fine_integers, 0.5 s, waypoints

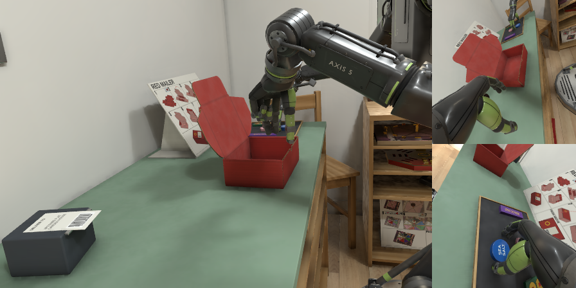R 447 -447 800, 0 0 -100, 54 84 0, 66, tips 15 7 125, 23 87 126, 7 89 125, -10 40 66, -22 39 60. L 378 296 953, -1 0 -100, -50 87 0, 77, tips 14 -1 124, 24 -93 126, 7 -93 125, -10 -41 66, -21 -39 60. Base. Camera 293 1042 1132, 28 -93 -25, -96 -27 -10
44686,-44682,80049,8848,30127,62,6643,1537,691,12479,2336,8743,12561,657,8925,12537,-976,4001,6588,-2153,3950,5965,37832,29582,95329,8109,-30197,9,7725,1446,-65,12445,2371,-9281,12583,658,-9297,12505,-957,-4066,6592,-2115,-3921,5964,0,0,0

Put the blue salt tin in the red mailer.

44617,-44710,79799,8871,30172,-41,5528,1545,1300,12446,2335,7858,12559,662,8853,12518,-980,3998,6586,-2137,3951,5977,37840,29553,95341,8110,-30198,5,7702,1508,20,12450,2403,-9307,12557,660,-9297,12509,-962,-4067,6520,-2093,-3924,5968,1,-4,-1
